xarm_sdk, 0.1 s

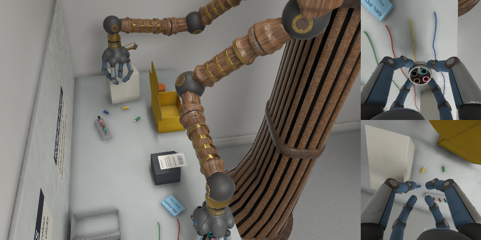R 725 -242 199, -2 0 -100, 13 99 0, 40, tips 0 -30 179, 30 0 179, 0 29 178, -29 0 178. L 303 545 87, 0 1 -100, -71 -71 -1, 57, tips 0 36 179, 39 0 178, 0 -41 179, -39 0 179. Base. Camera 448 1104 1100, -3 -76 -65, -100 -1 5
right.set_servo_cartesian([724.6, -241.9, 198.6, -179.9, -1.0, 172.7])
right.set_gripper_position(173)
right.move_thumb(0.0, -30.1, 178.8)
right.move_index(30.0, 0.0, 179.0)
right.move_middle(0.0, 29.2, 178.3)
right.move_ring(-29.2, 0.0, 178.3)
left.set_servo_cartesian([302.6, 544.9, 87.2, -179.6, 0.2, -44.9])
left.set_gripper_position(249)
left.move_thumb(0.0, 35.7, 179.0)
left.move_index(38.6, -0.1, 178.4)
left.move_middle(0.3, -41.3, 179.0)
left.move_ring(-38.7, -0.4, 178.6)
base.move(0.0, 0.0, 0.0)

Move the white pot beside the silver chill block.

right.set_servo_cartesian([753.8, -198.3, 165.4, -180.1, 0.1, 169.7])
right.set_gripper_position(174)
right.move_index(30.0, 0.0, 178.4)
right.move_middle(0.0, 29.6, 178.5)
right.move_ring(-29.6, 0.0, 178.5)
left.set_servo_cartesian([342.7, 499.6, 103.8, -180.1, 0.0, -43.4])
left.set_gripper_position(185)
left.move_thumb(0.0, 23.8, 174.2)
left.move_index(24.6, -0.1, 173.4)
left.move_middle(0.1, -24.0, 172.5)
left.move_ring(-23.8, -0.1, 173.1)
